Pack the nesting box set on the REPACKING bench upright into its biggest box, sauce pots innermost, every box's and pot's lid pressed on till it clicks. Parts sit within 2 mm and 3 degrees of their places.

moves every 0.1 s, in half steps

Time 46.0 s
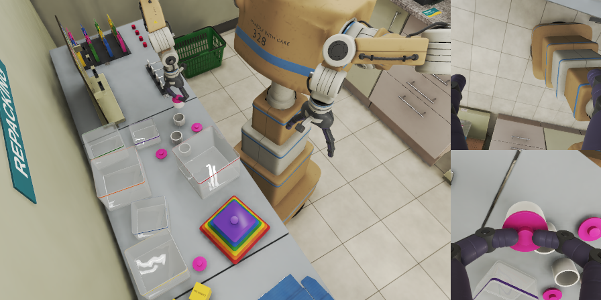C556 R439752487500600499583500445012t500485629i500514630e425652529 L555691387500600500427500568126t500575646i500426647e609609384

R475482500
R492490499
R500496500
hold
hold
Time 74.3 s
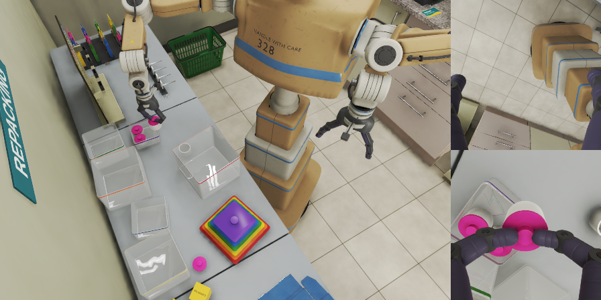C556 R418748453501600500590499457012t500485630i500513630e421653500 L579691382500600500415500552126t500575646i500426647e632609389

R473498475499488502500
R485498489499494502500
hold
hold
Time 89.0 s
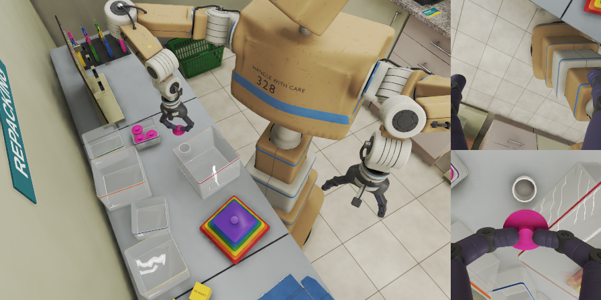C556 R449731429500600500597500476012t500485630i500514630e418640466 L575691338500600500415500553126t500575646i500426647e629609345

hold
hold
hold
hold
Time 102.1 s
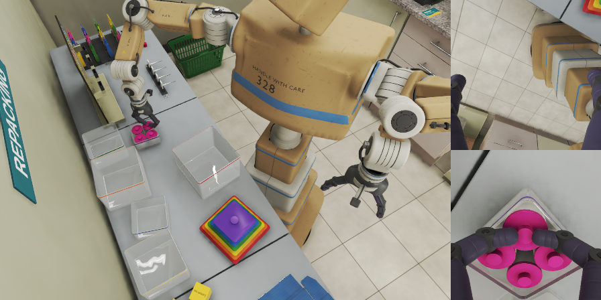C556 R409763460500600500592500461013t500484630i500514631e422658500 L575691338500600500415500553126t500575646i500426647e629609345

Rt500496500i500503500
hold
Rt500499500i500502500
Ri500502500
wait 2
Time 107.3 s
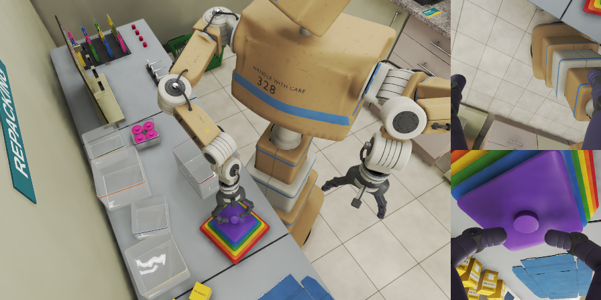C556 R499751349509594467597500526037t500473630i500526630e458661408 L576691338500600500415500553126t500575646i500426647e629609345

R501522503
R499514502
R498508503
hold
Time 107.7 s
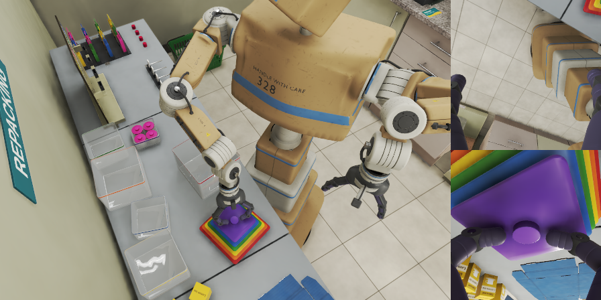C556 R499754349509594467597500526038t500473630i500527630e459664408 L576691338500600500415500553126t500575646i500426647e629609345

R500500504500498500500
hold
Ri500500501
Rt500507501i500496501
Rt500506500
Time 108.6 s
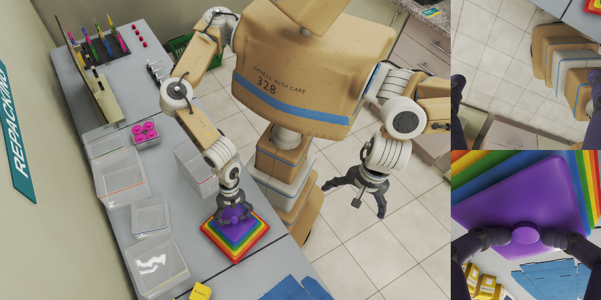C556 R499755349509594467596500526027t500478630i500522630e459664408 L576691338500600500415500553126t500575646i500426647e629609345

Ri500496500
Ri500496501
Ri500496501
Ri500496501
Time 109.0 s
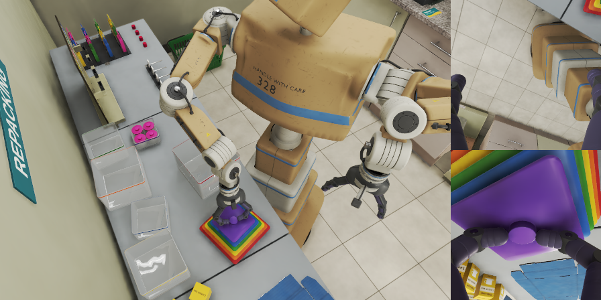C556 R499755349509594467596500527025t500475630i500516630e459664408 L576691338500600500415500553126t500575646i500426647e629609345

Rt500506499i500494497
Rt500516493i500482488
Rt500523487i500472477
Rt500524486i500469474
R501494503t500525486i500467474
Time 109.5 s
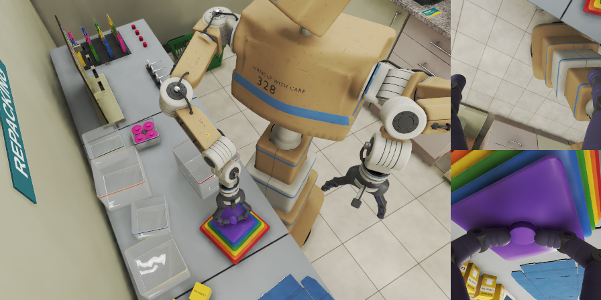C556 R499755349509594467596500527021t500478629i500516630e459664408 L576691338500600500415500553126t500575646i500426647e629609345

R501482503t500525485i500467473
R500464504t500523485i500468474
R492442509500504500500t500519488i500471478e487458502
R481426517500510500500t500516491i500475483
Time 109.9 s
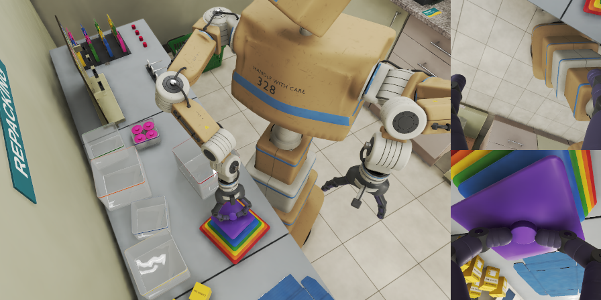C556 R498745350508594467597500524021t500479630i500516631e457659408 L576691338500600500415500553126t500575646i500426647e629609345

R460434535500520500500t500513493i500479487
R439450551500530500500t500515491i500476484
R431460557500536500500t500518489i500473481
R428464558500536500500t500520488i500471478
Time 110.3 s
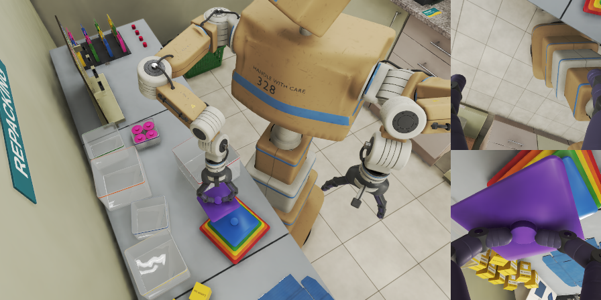C556 R484735360500594465600500502021t500479630i500516631e446651414 L576691338500600500415500553126t500575646i500426647e629609345

R428466558502536501500t500522486i500468475
R431466557503536499500t500524484i500466471e458470541
R430466559501538498500e461460545
R432470560500536500500e468456544
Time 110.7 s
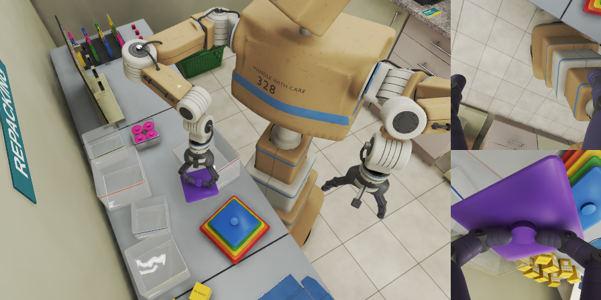C556 R469728372492594466597499475021t500479630i500516631e436644424 L576691338500600500415500553126t500575646i500426647e629609345

R431474562502536501500e472454546
R432476563502538501500e473458547
R437480563502536501500e476468546
R438486564502536501500e478470547
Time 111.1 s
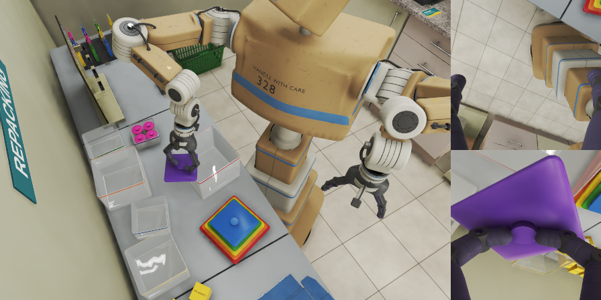C556 R454723386483594470586500449021t500479630i500516631e430635435 L576691338500600500415500553126t500575646i500426647e629609345

R438490564500536500500e479476550
R439492567500536500500e477488553
R444496567503536499500t500522486i500468475e479498550
R443500569503536499500t500519488i500472479
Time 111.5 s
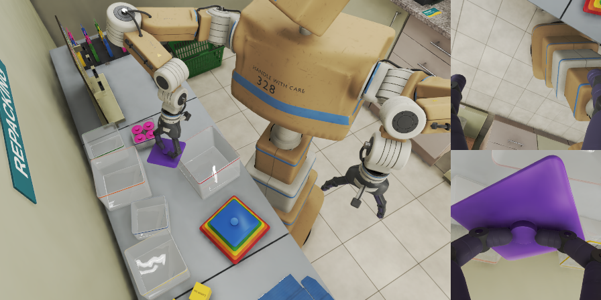C556 R440723400476594476569499427021t500479630i500516631e425632447 L576691338500600500415500553126t500575646i500426647e629609345

R445504568502534501500t500515491i500476484
R446508571501536503500t500512494i500481489e486500549
R448512572500536500500e491496552
R450514573500536500500e486512557
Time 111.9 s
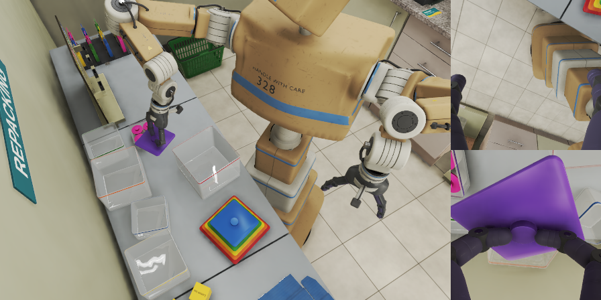C556 R428725416470594484547499412021t500478630i500516631e421633461 L576691338500600500415500553126t500575646i500426647e629610345

R453518575502536501500e484526557
R453524575502536501500e488528558
R452526576500536500500e493528565
R455524576500536500500e496538564
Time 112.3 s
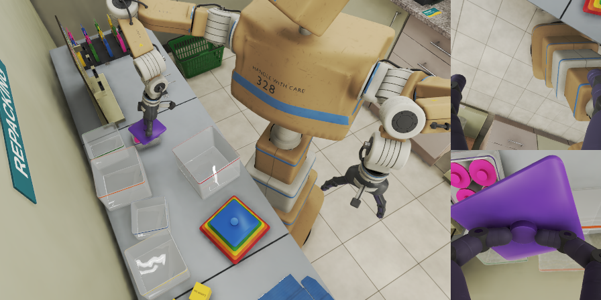C556 R417731432467594492521499402021t500478630i500516631e418639475 L575691338500600500415500553126t500575646i500426647e629609345

R454526577501536503500t500512493
R454528577501536503500
R454534573500534500500t500514492i500478486
R461542565500530500500t500513493i500480488
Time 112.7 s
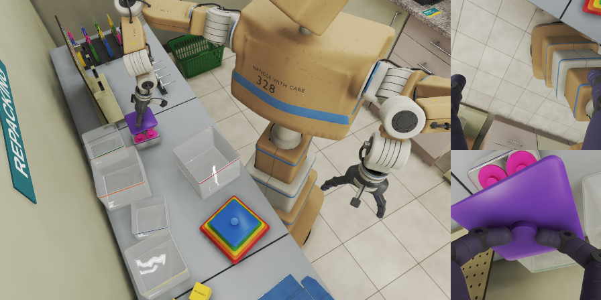C556 R407739449467594502494500400021t500478630i500516631e419648492 L575691338500600500415500553126t500575646i500426647e629609345

R475558544501520503500
R488570521501510503500t500516491i500477485e498530495
R498558508t500518489i500474481e496528491
R502536501t500520487i500471478e499522493
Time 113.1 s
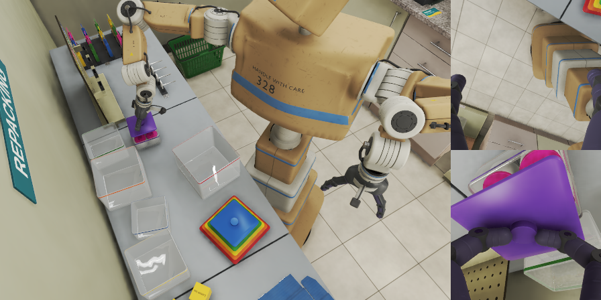C556 R404752453466594505487501401021t500479630i500516631e419655493 L575691338500600500415500553126t500575646i500426647e629610345

R504518500t500522486i500468475
R504504500
Rt500518489i500472481
Rt500515491i500477485
Rt500512493i500482489
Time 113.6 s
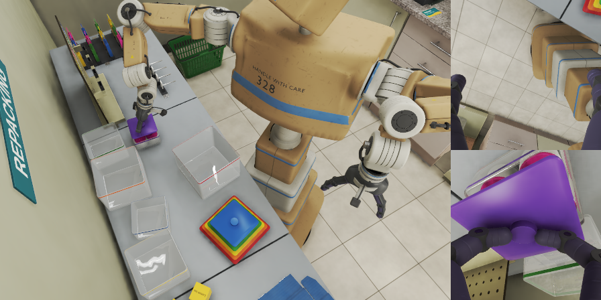C556 R404754453466594504487500401021t500479630i500516631e419656493 L575691338500600500415500553126t500575646i500426647e629609345

hold
R504496500
R505496498500502500500
R505496498
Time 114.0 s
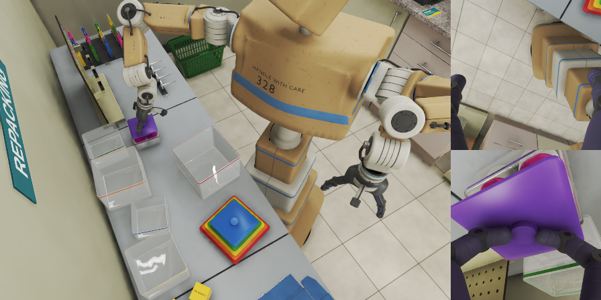C556 R404754453466594505487500401021t500478630i500516631e419656492 L575691338500600500415500553126t500575646i500426647e629609345

R504496500500500500500
hold
hold
R502504497500498500500
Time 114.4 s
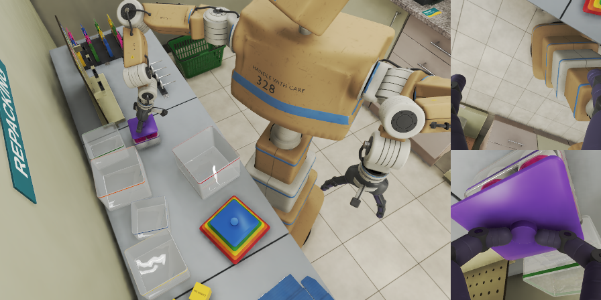C556 R405754453466594504487500401021t500478630i500516631e419656492 L575691338500600500415500553126t500575646i500426647e629609345

R502512492498496499500
R501514494
R501514498
R502514501
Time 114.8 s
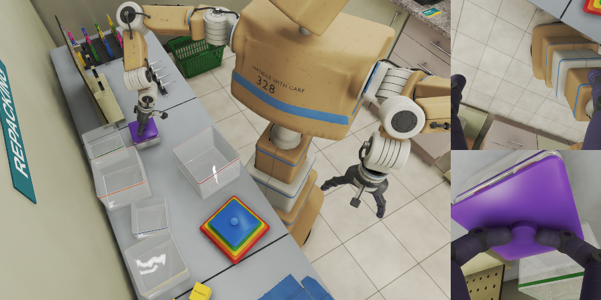C556 R404758452467594504489500401021t500478630i500516631e418657491 L575691338500600500415500553126t500575646i500426647e629609345

R502514501
R502514501e499512497
R502514501e502516497
R502518501500500500500t500515493i500478487e500514491
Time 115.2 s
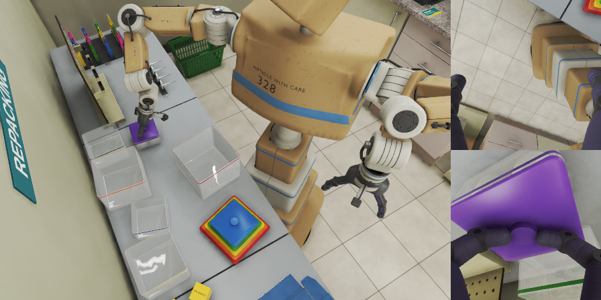C556 R404760452466594503489500401022t500478628i500517629e418659490 L576691338500600500415500553126t500575646i500426647e629609345

R502522501t500517492i500476485e499514493
R501522503t500519491i500473483e499510493
R501520503t500522489i500470480e499508493
Rt500524488i500468477
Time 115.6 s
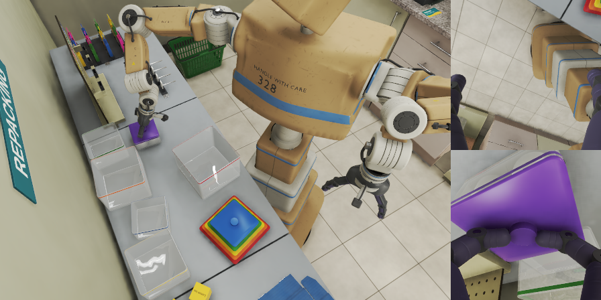C556 R404761452466594504489500401022t500478628i500517629e418660490 L576691338500600500415500553126t500575646i500426647e628609345

Rt500525487i500467476
R501518503
R502508501
R503494502
R503474502
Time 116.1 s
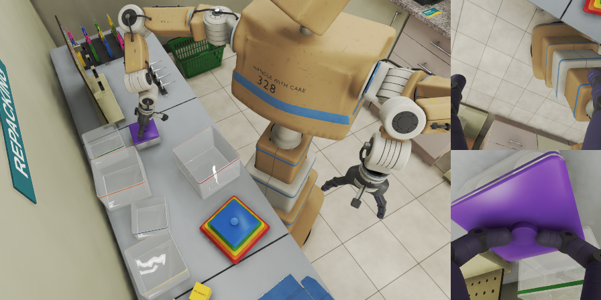C556 R404760451467594504489500401021t500479629i500517630e419660491 L575691338500600500415500553126t500575646i500426647e628609345

R504450500t500523485i500466472
R515426490500494500500t500520487i500468476
R525412475500488500500t500517489i500472480
R540418458502480501500i500473481
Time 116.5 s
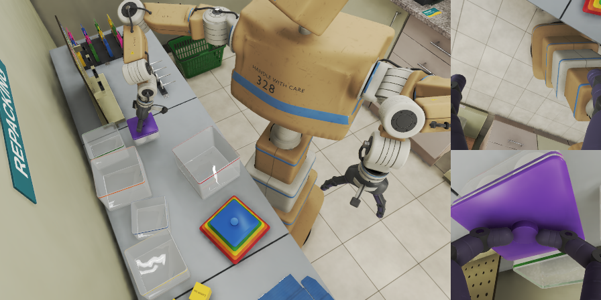C556 R407746449467594501493499400021t500480630i500517631e419656493 L575691338500600500415500553126t500575646i500426647e629609345

R551430442502472501500t500519488i500470478e486466439 Le498500499
R556436433500470500500t500521486i500467474e489448422
R557436431500468500500t500523484i500465471e495436419
R558436434500468500500e504428420
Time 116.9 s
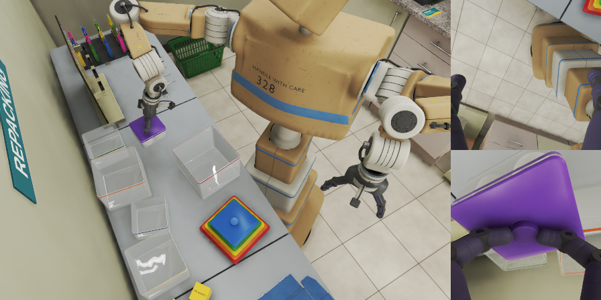C556 R418732435467594494516499401021t500480630i500517631e417646479 L575691338500600500415500553126t500575646i500426647e628609345

R557438436500468500500e515424421
R554442429500466500500e523422423
R547450425500466500500e526436434
R538458420500464500500e523456447
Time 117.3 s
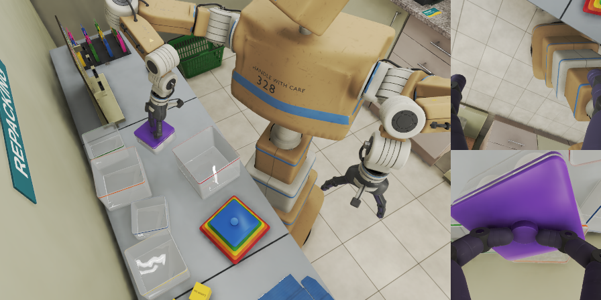C556 R429720419468594486540499408021t500480630i500517631e421630463 L575691338500600500415500553126t500575646i500426647e629609345

R529466420500464500500
R519474419500464500500
R511482416498464499500
R503492414498464499500
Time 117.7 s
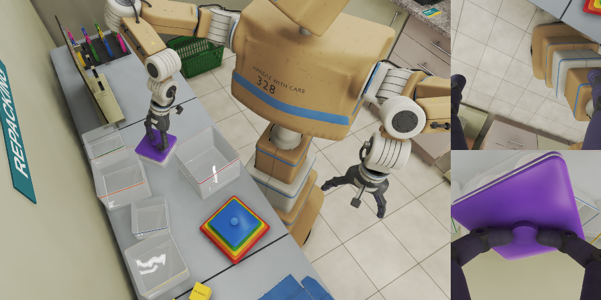C556 R434715400474594478564500423021t500480630i500517631e425626454 L576691338500600500415500553126t500575646i500426647e629609345

R495500415500464500500
R487506410498464499500
R481512409497464501500
R475518410497464501500
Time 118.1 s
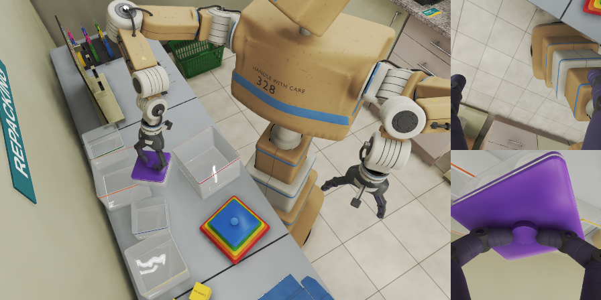C556 R432717380481594472582500443021t500480630i500517631e426630445 L576691338500600500415500553126t500575646i500426647e629609345

R473522409497464501500
R475528415497466501500
R477538423497470501500
R485554450497480501500
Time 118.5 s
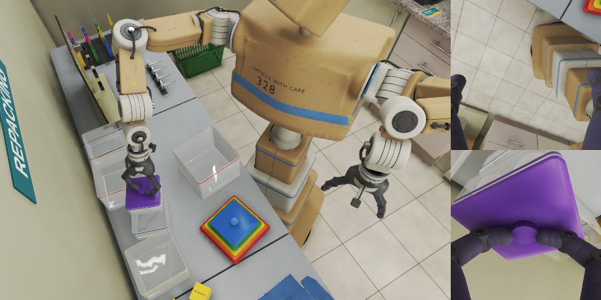C556 R427724360490594468594499466021t500480630i500517631e430638433 L576691338500600500415500553126t500575646i500426647e629609345

R491568479499492502500e512542470
R497560498499498502500
R498542503
R499520506
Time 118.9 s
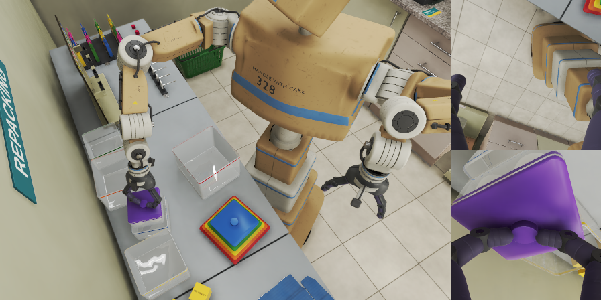C556 R426737356490594467595499470021t500480630i500517631e432645429 L576691338500600500415500553126t500575646i500426647e629609345

R500504504
hold
hold
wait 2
R500496504
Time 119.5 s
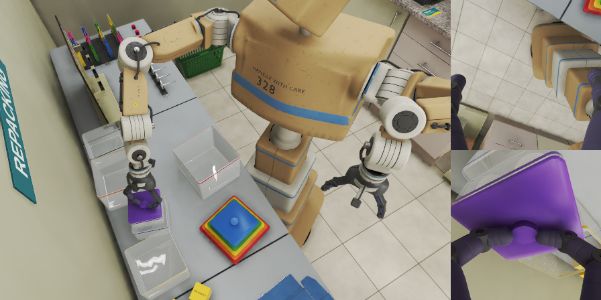C556 R425738357490594467595499470021t500480630i500517631e432646429 L576691338500600500415500553126t500575646i500426647e629609345

R499496506
hold
hold
hold
R501510503
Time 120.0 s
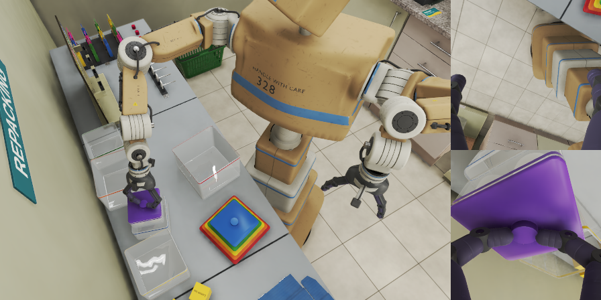C556 R425738357490594467595499470021t500480630i500517631e432646430 L576691338500600500415500553126t500575646i500426647e629609345

R500522500502500501500
R500526500
R501528503
R500534504
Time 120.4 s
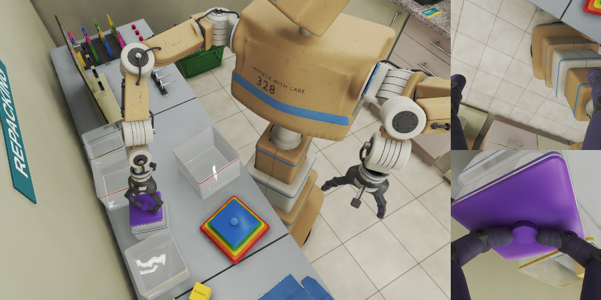C556 R425744357490594468595500470021t500480630i500517631e433650428 L576691338500600500415500553126t500575646i500426647e629609345

R501542503
R501544503
R501544503
R501536503
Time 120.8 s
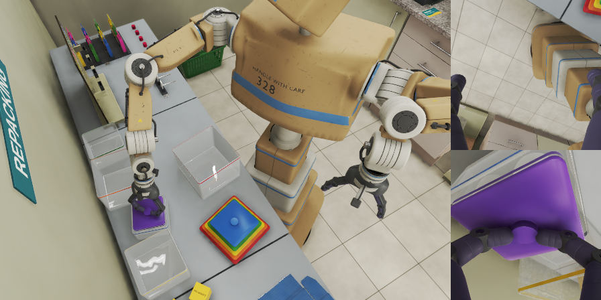C556 R425754357490594468595500470021t500480630i500517631e434657426 L576691338500600500415500553126t500575646i500426647e629609345

R501522503
R502508504
hold
hold
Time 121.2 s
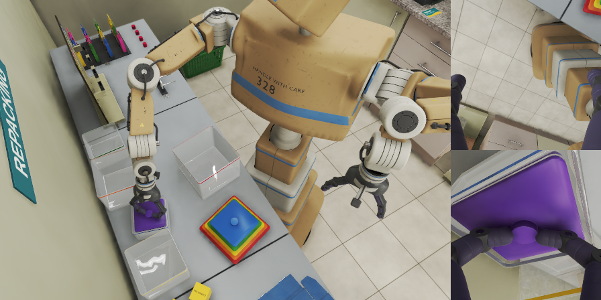C556 R425758357490594468595500470021t500480630i500517631e435660426 L576691338500600500415500553126t500575646i500426647e629609345

R501496503
Rt500522484i500467473
R501500503499500502500t500519487i500471478
R501502503t500515490i500475483
R501502503t500512493i500480488
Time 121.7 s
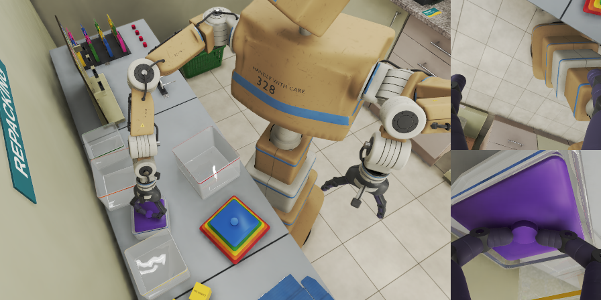C556 R425759357489594468595501470021t500479630i500517631e435660425 L576691338500600500415500553126t500575646i500426647e629609345

R501500503t500510494i500482490
Rt500509495i500484491
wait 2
Rt500505497i500492496
Rt500501500i500499500
Rt500498500i500502500
Rt500496500i500504500
Rt500496500i500504500
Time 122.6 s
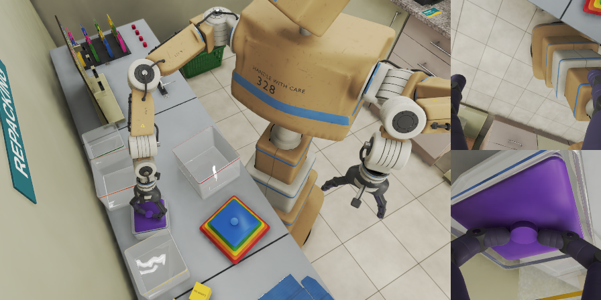C556 R425759357489594468595501470026t500476630i500519631e435661425 L576691338500600500415500553126t500575646i500426647e629609345

hold
Rt500498500i500503501
Rt500498500i500503501
R501496503
R501494503t500500501i500503501
R501492503t500502500
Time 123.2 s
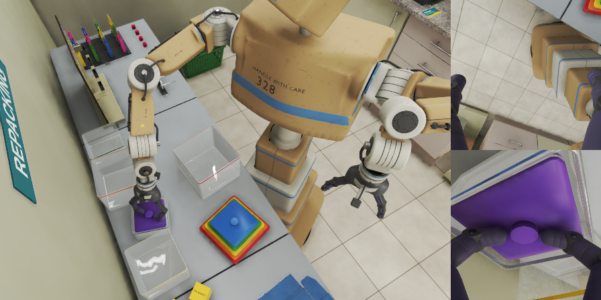C556 R425759357489594468595501470033t500473630i500523631e435661426 L576691338500600500415500553126t500575646i500426647e629609345

R501490503i500502500
R501490503t500502500i500500499
Rt500502500
hold
hold
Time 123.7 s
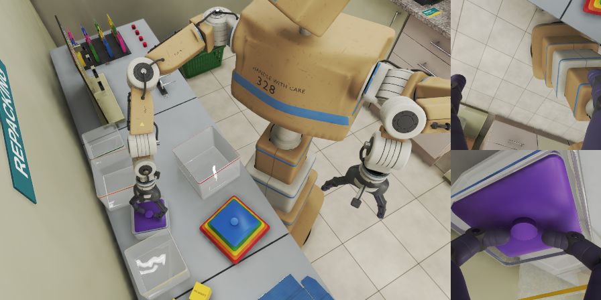C556 R425757357489594468595501470030t500476630i500523631e434660426 L576691338500600500415500553126t500575646i500426647e629609345

R502482501t500496500i500504500
R508468502
R527468501500492500500
R549476498500484500500
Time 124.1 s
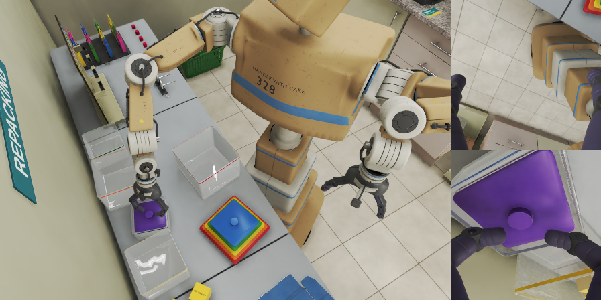C556 R427753357490594467596501472037t500473630i500526631e433656426 L576691338500600500415500553126t500575646i500426647e629609345

R575482494500476500500
R591492494500470500500
R598494493501468498500
R599494492501466498500
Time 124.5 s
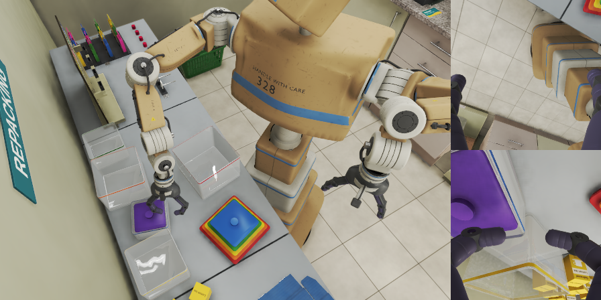C556 R446751355497594466600501492038t500472630i500527631e436654424 L576691338500600500415500553126t500575646i500426647e629609345

R599496492500466500500e532494468
R598496493500468500500e535496467
R598496493500468500500e538500466
R596496492501468498500e541500468
